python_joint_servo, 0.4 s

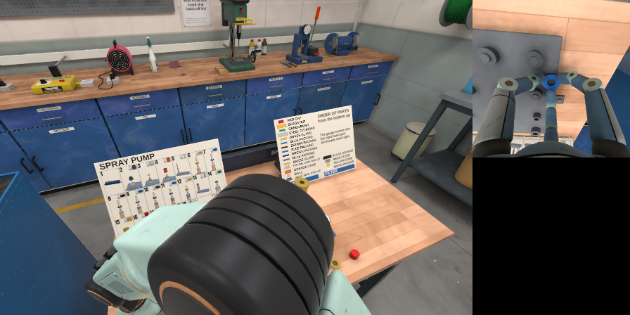R joints -60 34 104 -15 37 -15, 221 433 15, 1 1 -100, 6 100 1, 25, tips 0 -20 146, 17 10 146, -18 10 146. Torso joints 200. Base. Camera 62 213 669, 78 2 -62, 3 -100 0
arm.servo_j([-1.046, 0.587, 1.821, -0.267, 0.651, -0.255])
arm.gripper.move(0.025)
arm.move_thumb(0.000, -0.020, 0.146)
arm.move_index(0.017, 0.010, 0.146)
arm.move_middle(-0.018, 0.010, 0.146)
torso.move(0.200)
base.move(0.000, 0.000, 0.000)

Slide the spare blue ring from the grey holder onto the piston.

arm.servo_j([-1.046, 0.589, 1.819, -0.267, 0.651, -0.255])
arm.gripper.move(0.003)
arm.move_thumb(0.000, -0.013, 0.144)
arm.move_index(0.009, 0.005, 0.143)
arm.move_middle(-0.010, 0.006, 0.143)
